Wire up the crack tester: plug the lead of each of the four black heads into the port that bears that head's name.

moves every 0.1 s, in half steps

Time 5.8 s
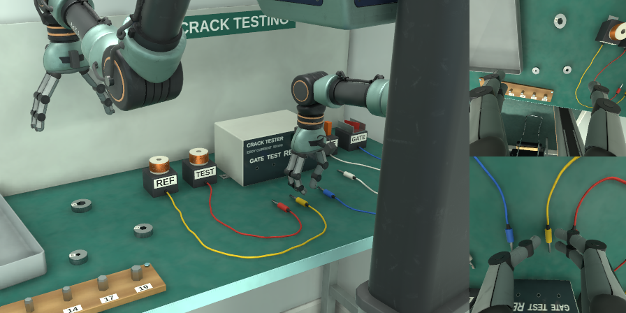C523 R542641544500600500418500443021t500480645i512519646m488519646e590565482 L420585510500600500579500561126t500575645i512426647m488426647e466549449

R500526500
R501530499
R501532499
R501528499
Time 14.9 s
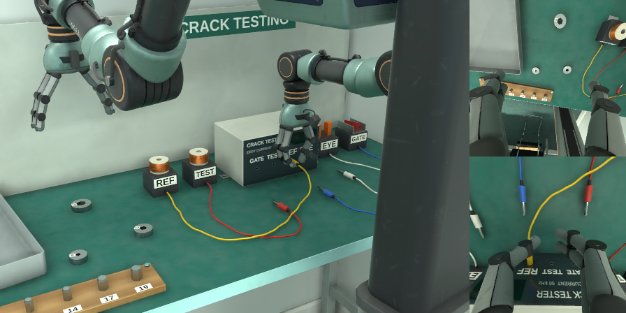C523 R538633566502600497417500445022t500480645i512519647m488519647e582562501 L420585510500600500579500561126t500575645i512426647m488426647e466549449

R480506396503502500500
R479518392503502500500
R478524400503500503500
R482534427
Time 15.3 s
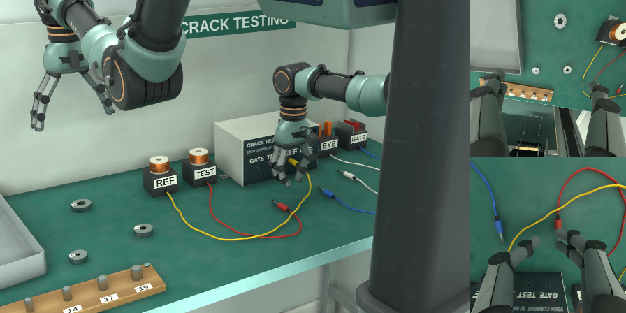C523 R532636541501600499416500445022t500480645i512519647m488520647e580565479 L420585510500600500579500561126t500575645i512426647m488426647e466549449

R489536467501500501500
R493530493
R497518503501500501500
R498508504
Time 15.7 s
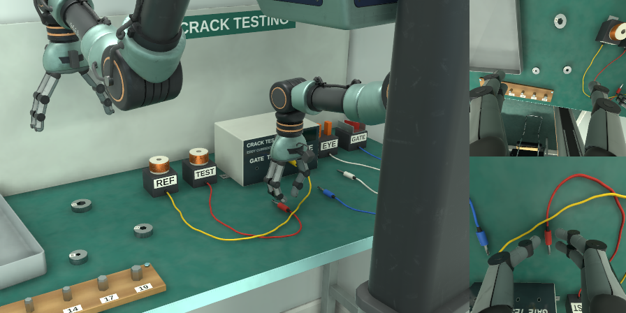C523 R530642537500600500416500445022t500480645i512519647m488520647e579565477 L420585510500600500579500561126t500575645i512426647m488426647e466549449

hold
hold
hold
hold
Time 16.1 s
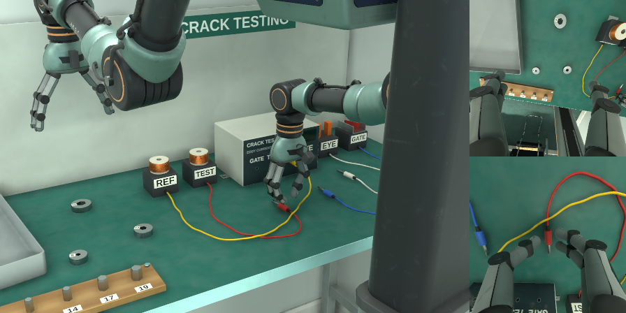C523 R530643537500600500416500445022t500480645i512519647m488520647e579565477 L420585510500600500579500561126t500575645i512426647m488426647e466549449

hold
R501512501
R500526503
R500532500
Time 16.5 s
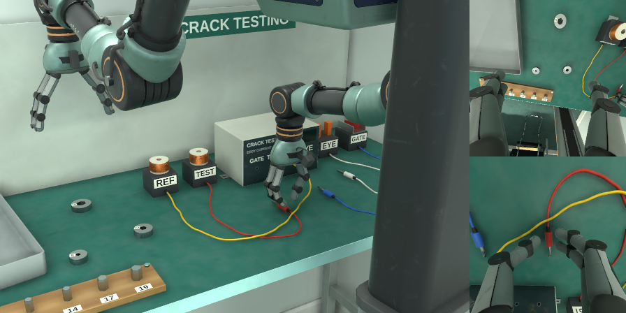C523 R530646538500600500416500445022t500480645i512519647m488520647e578565478 L420585510500600500579500561126t500575645i512426647m488426647e466549449

R500530500
R501526499
R501522499
R501520499
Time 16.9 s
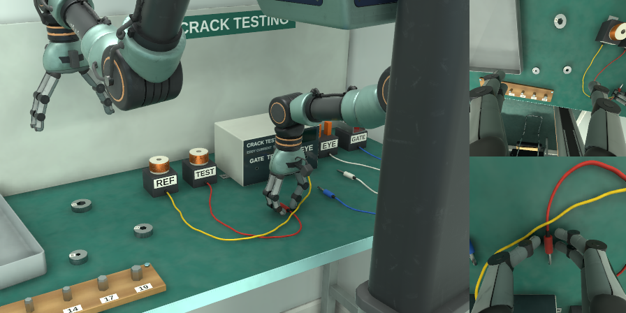C523 R530651538500600500416500445022t500480645i512519646m488519646e577564480 L420585510500600500579500561126t500575645i512426647m488426647e466549449

R501526499
Rt500505499i500497499m500497499
R504526499t500510497i500493498m500493498
Rt500517494i500488496m500488496
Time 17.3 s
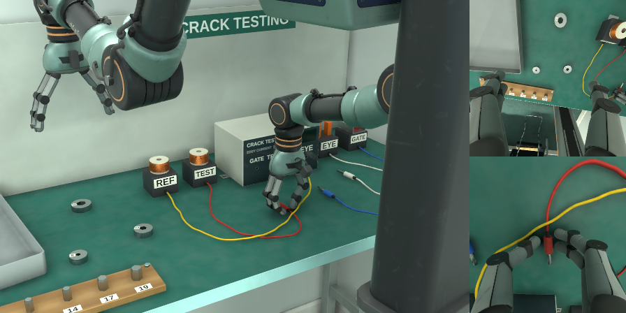C523 R530651538500600501416501445019t500481644i512517645m488517645e577564481 L420585509500600500579500561126t500575645i512426647m488426647e466549449

Rt500520493i500486496m500486496
Rt500514495
Rt500507499i500495500m500495500
Rt500511496i500492498m500491498
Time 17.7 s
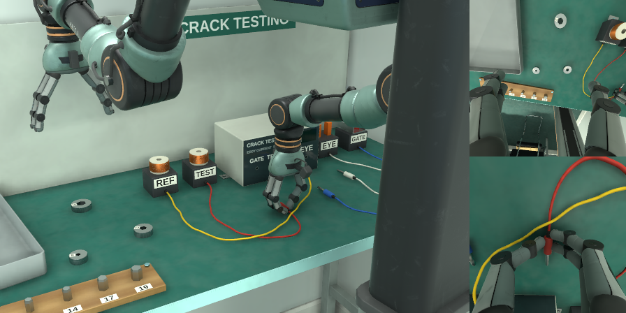C523 R529651538500600501416500445007t500488642i512511643m488512643e577564481 L420585509500600500579500561126t500575645i512426647m488426647e466549449

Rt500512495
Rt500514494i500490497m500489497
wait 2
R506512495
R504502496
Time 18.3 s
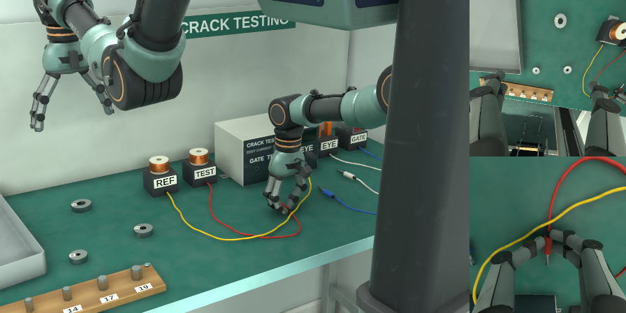C523 R529651538499600501416500445006t500488642i512511643m488512644e577565481 L420585509500600500579500561126t500575645i512426647m488426647e466549449

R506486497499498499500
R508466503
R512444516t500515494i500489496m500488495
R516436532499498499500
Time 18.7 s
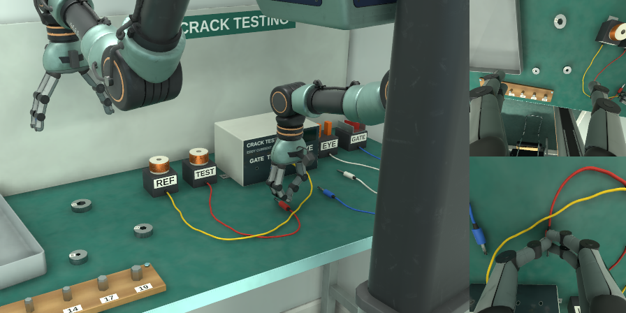C523 R531643541500600500417500444000t500498638i512505642m488505642e579565479 L420585510500600500579500561126t500575645i512426647m488426647e466549449

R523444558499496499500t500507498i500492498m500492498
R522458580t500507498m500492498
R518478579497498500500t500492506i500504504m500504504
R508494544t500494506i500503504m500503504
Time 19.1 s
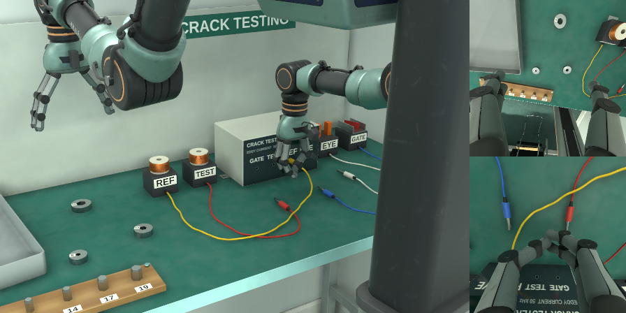C523 R535636556501600498418500443000t500495642i512506645m488506645e582564492 L420585510500600500579500561126t500575645i512426647m488426647e466549449

Rt500496505i500501503m500501503
Rt500501502i500497501m500498501
R500496494t500504499i500496499m500497499
R499498490t500501499i500499499m500499499
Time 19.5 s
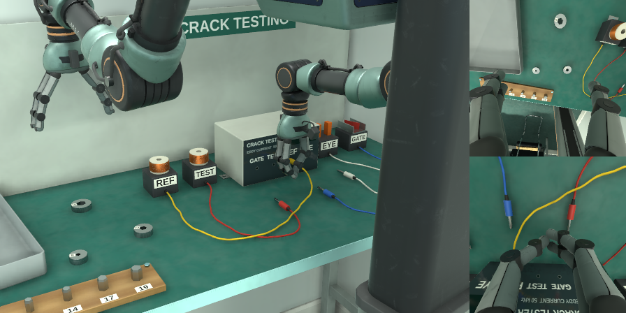C523 R535636555501600499418500443000t500494645i512505646m488506646e582564494 L420585509500600500579500561126t500575645i512426647m488426647e466549449

R495504483t500494500i500506500m500506500
R490508457500502500500t500487500i500512500m500512500
R486508429503502500500t500487501i500513501m500512501
R486514426503502500500
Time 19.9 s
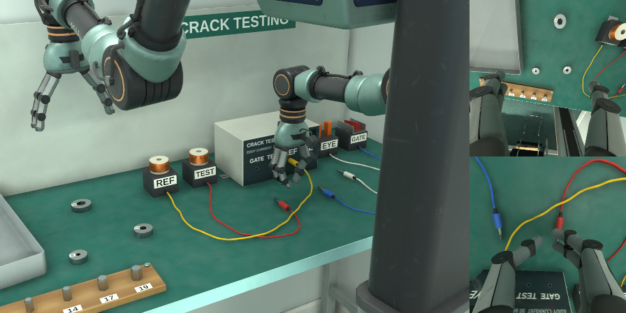C523 R533638547501600499418500443013t500484645i512514646m488515646e581565485 L420585510500600500579500561126t500575645i512426647m488426647e466549449

R488522446501502501500t500496500
R490522474501502501500m500502500
R493518495
R498512504500502500500
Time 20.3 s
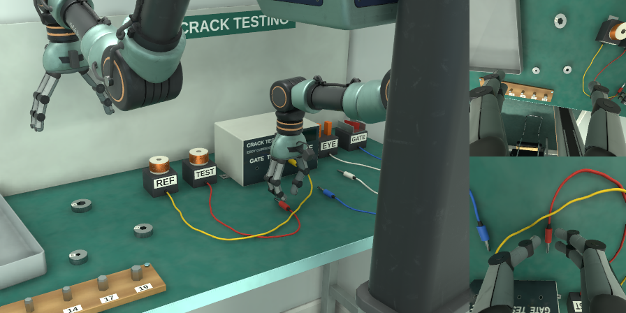C523 R530642540500600500417500444021t500480645i512519647m488519647e579565480 L420585509500600500579500561126t500575645i512426647m488426647e466549449

R501504504
hold
L502496496
hold
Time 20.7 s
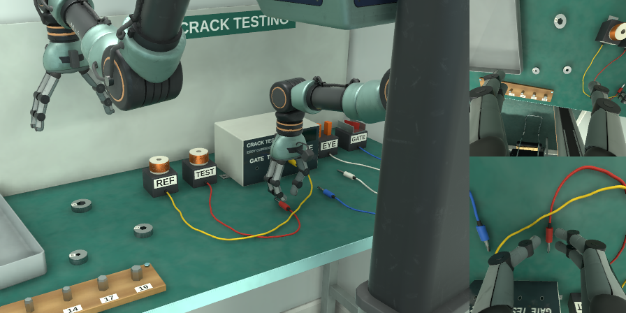C523 R530643540500600500417500445022t500480645i512519647m488519647e579565480 L420585510500600500579500561126t500575645i512426647m488426647e466549449

hold
hold
hold
R500512494500510500500
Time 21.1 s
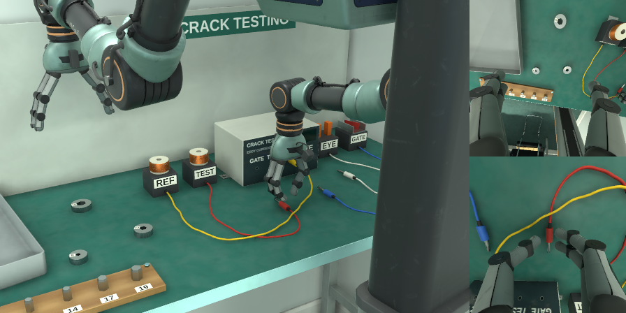C523 R530643541500600500416500446022t500480645i512519647m488519647e579565480 L420585510500600500579500561126t500575645i512426647m488426647e466549449

R500526492501518501500
R500532492501514501500
R502532496500506500500
R501526499500502500500
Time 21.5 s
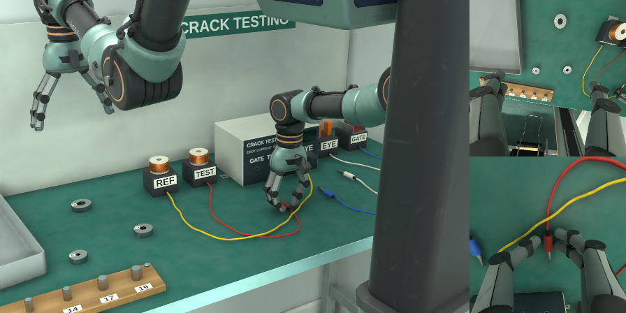C523 R530650539500600500412500453022t500480645i512519647m488519647e578565481 L420585510500600500579500561126t500575645i512426647m488426647e466549449

R501522499
R501522499
R503528500
R504530499
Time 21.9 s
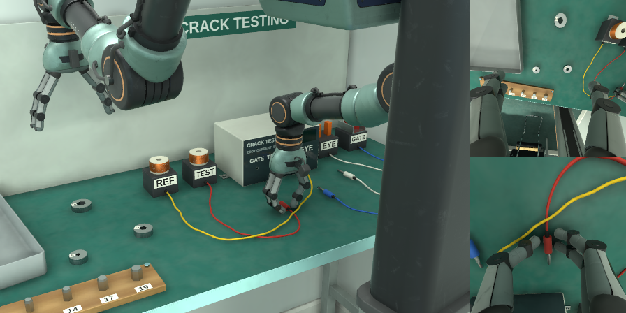C523 R530651539500600501412500453022t500479645i512518646m488518646e577564482 L420584509500600500579500561126t500575645i512426647m488426647e466549449

Rt500504500i500497500m500497500
Rt500510497i500493498m500493498
Rt500516495i500489497m500489497
Rt500518493i500487496m500487496
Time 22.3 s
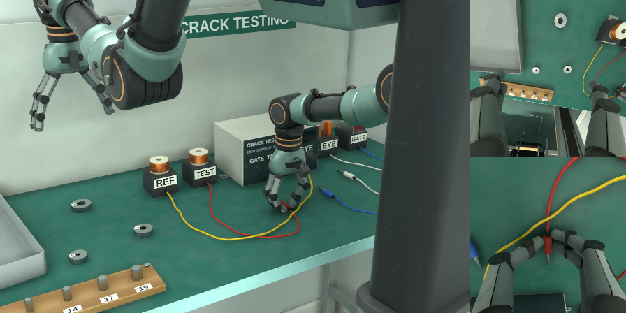C523 R530651540500600501412500453008t500487642i512512643m488512643e577564482 L420585509500600500579500561126t500575645i512426647m488426647e466549449

Rt500515494i500490497m500489497
Rt500514495i500490497
Rm500490497
hold
R506524497499500499500
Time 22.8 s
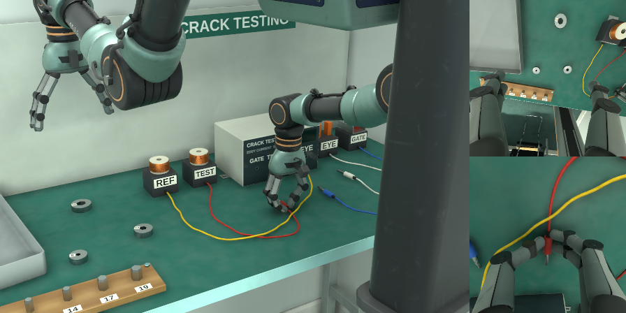C523 R530651540499600501412500453007t500488642i512511643m488512643e577564482 L420584509500600500579500561126t500575645i512426647m488426647e466549449

hold
hold
R507512496
R507500496
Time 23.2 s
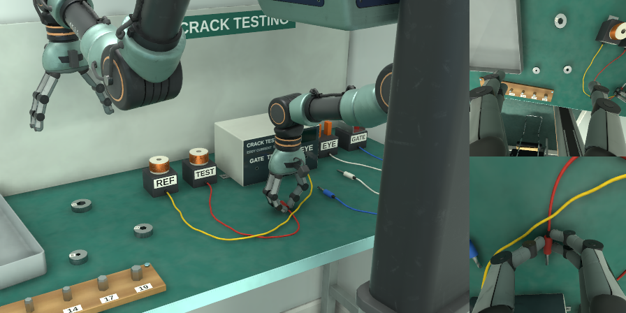C523 R530651540500600501412500453006t500488642i512511643m488512644e577565482 L420585509500600500579500561126t500575645i512426647m488426647e466549449

R506484497
R507466502500498500500t500514494i500489496m500488496
R511446512500494500500t500512495i500490497m500489497
R516438526499492499500t500508497i500493498m500492498
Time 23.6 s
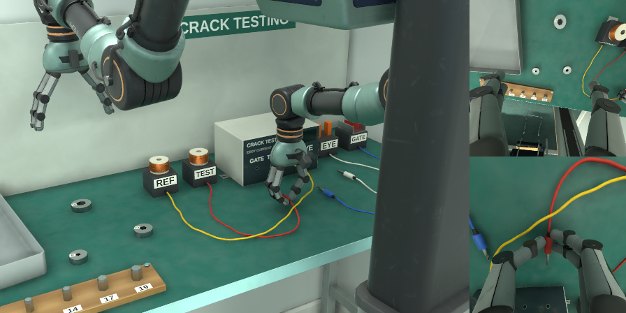C523 R531645541500600500412500452006t500488643i512512644m488512645e579565481 L420585510500600500579500561126t500575645i512426647m488426647e466549449

R518444552497490500500t500509497i500492498m500491498
R520456574497490500500t500510496m500491497
R516480586499490499500i500491497m500490497
R511500585499490499500
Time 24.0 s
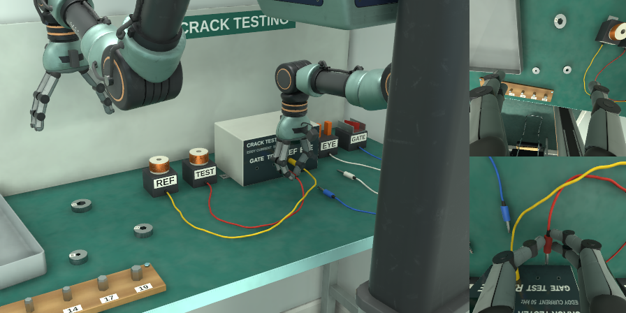C523 R535636553501600499416500446007t500488643i512511645m488512646e582564493 L420585510500600500579500561126t500575645i512426647m488426647e466549449

R500514571500490500500
R491520544500492500500t500513494i500489496m500488495
R489516521t500515493i500488495m500487494
R493510510500498500500t500517491i500486494m500485493
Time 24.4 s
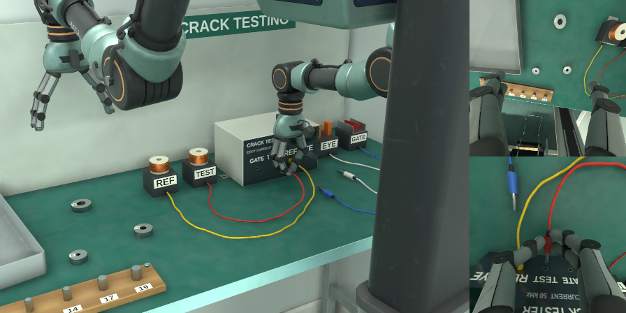C523 R534640567501600498419500441006t500488643i512511645m488512646e577561505 L420585510500600500579500561126t500575645i512426647m488426647e466549449

Rt500512495i500490496m500489496
R499502499i500491496m500490496
hold
Ri500491497
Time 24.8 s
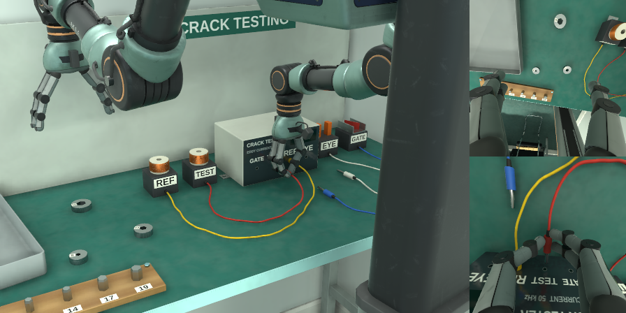C523 R533641568501600498420500440006t500488644i512511645m488512646e576560506 L420585510500600500579500561126t500575645i512426647m488426647e466549449

hold
hold
R501498499
hold
R498496504501502501500
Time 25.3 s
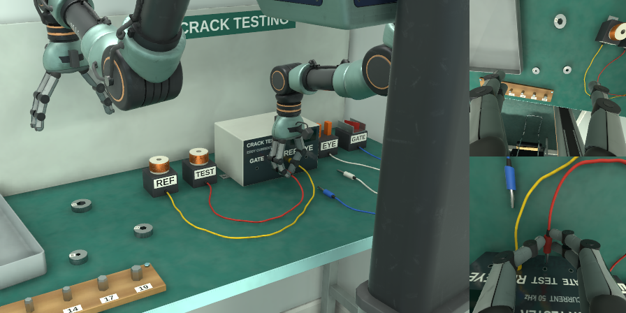C523 R533641568501600498420500440006t500488644i512511646m488512646e576560506 L420585510500600500579500561126t500575645i512426647m488426647e466549449

R497496508501504501500
R495498510500504500500
R492498512
R492496515
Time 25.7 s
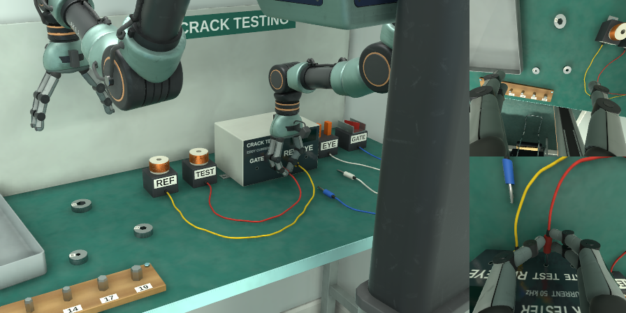C523 R532641570501600498418500442006t500488644i512511646m488512646e575559508 L420585510500600500579500561126t500575645i512426647m488426647e466549449

R489496518
R489498518
R491498517
R492496512t500513494i500489495m500489495
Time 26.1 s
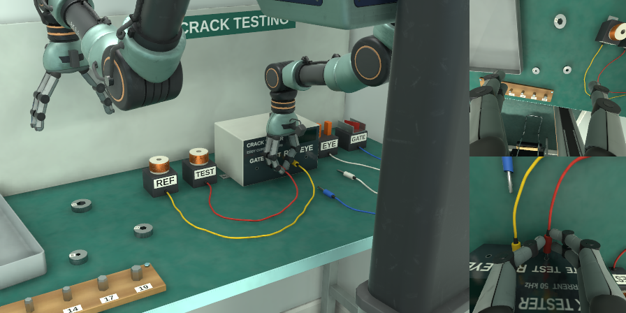C523 R530641574501600498418500442006t500488644i512511646m488512646e572557512 L420585510500600500579500561126t500575645i512426647m488426647e466549449

Rt500515493i500488495m500487495
Rt500517492i500486494m500485494
Rt500518491i500485493m500485493
Rt500518491m500484493
R495496510
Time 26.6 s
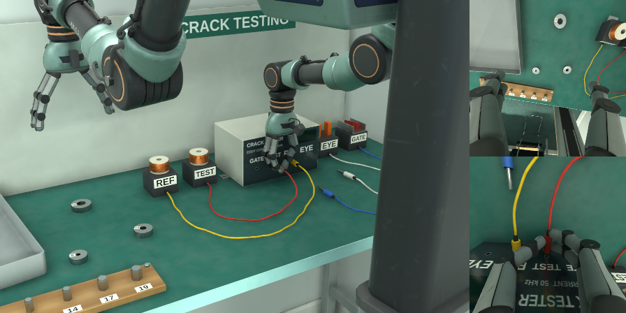C523 R530641574501600498418500442005t500488644i512511646m488511646e571557513 L420585510500600500579500561126t500575645i512426647m488426647e466549449

R489496518
R486494524
R486492526504500502500 L500500500
R488494522
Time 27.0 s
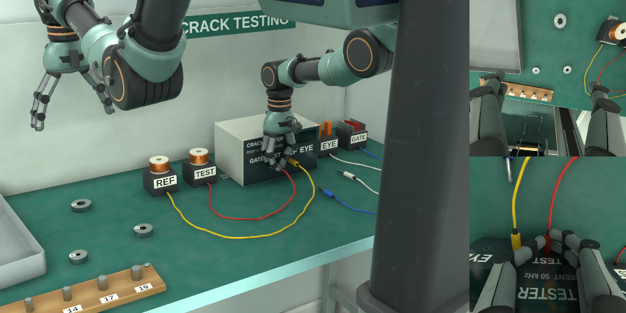C523 R528641577502600497418500442005t500488644i512511646m488511646e568555516 L420585510500600500579500561126t500575645i512426647m488426647e466549449

R488496519
R489494518
hold
hold
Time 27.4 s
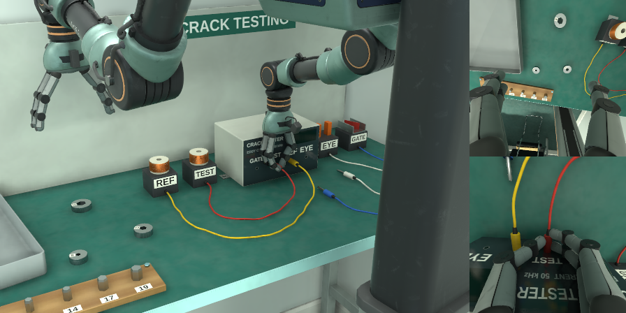C523 R528641577502600497418500442005t500488644i512511646m488511646e567553518 L421584509500600500579500561126t500575645i512426647m488426647e466549449

hold
R493494510
R497494503
R499496499
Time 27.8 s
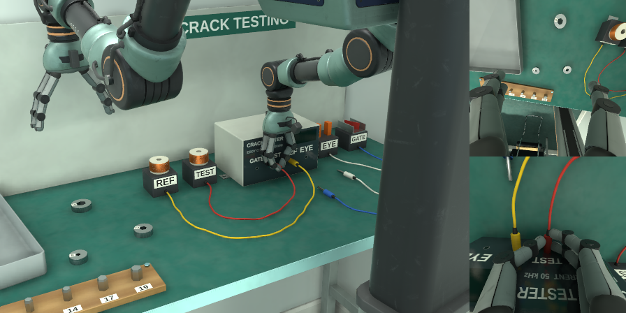C523 R528641577502600498418500442005t500488644i512510646m488511646e568554516 L420585510500600500579500561126t500575645i512426647m488426647e466549449

R502496496
hold
hold
Rt500515493i500488495m500487494
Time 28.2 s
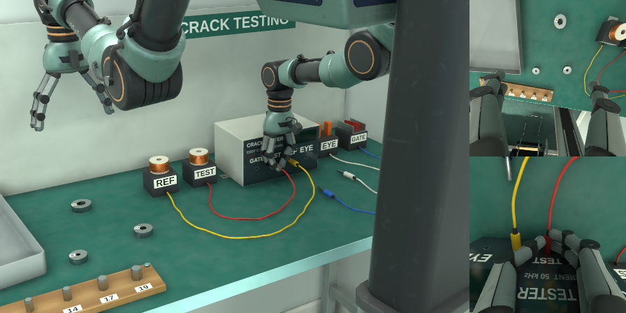C523 R528641577501600499418500442005t500488644i512510645m488511646e569555515 L420585510500600500579500561126t500575645i512426647m488426647e466549449

Rt500510495i500492496m500491496
R500492497t500500499i500502499m500501499
R503488497t500493502i500508501m500507501
R510480496t500492502i500509502m500508501
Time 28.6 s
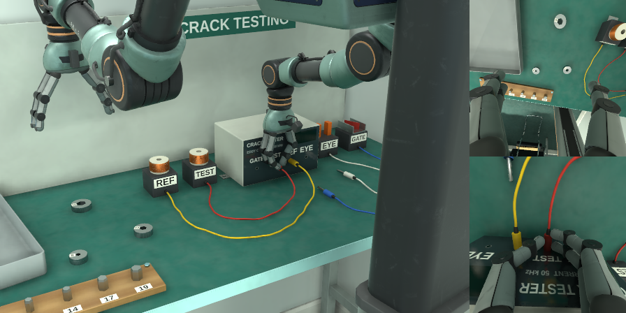C523 R528640577501600499418500442009t500487644i512512645m488513646e570556515 L420585510500600500579500561126t500575645i512426647m488426647e466549449

R523474495t500492502
R541470497t500497500m500503500
R559472500t500499500i500501500
R576480500
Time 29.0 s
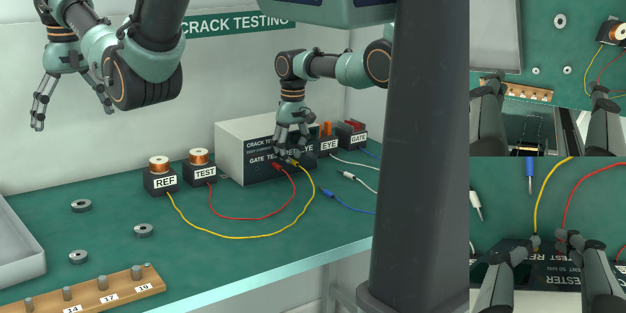C523 R538634577501600499418500442022t500480645i512519647m488519646e578558512 L420585510500600500579500561126t500575645i512426647m488426647e466549449

R588486503501500501500
R592492505
R593498507
R589504508
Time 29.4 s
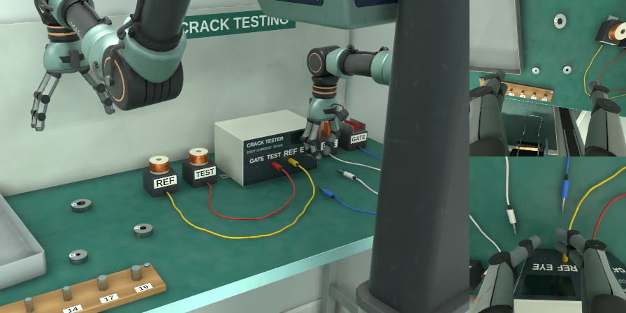C523 R558633578500600500418500442022t500480645i512519647m488519646e595558511 L420585510500600500579500561126t500575645i512426647m488426647e466549449

R592512508
R592520508
R588526506
R559530508503498500500
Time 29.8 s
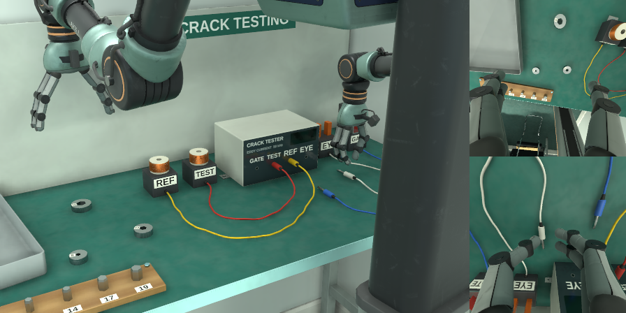C523 R576638581500600499418500442022t500480645i512519647m488519646e609555512 L420585510500600500579500561126t500575645i512426647m488426647e466549449

R527532508
R505524506
R496514504
hold
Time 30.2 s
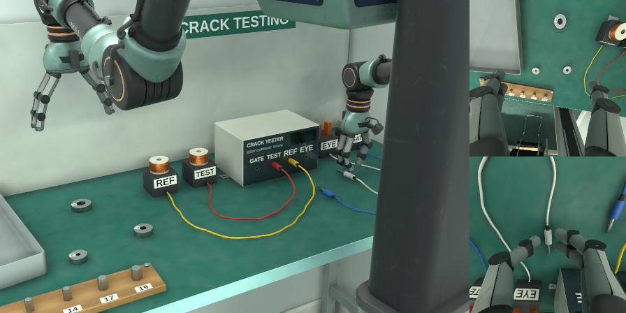C523 R578643582500600500419500441022t500480645i512519647m488519646e607555514 L420585510500600500579500561126t500575645i512426647m488426647e466549449

R500500500
R501498499
hold
hold
hold
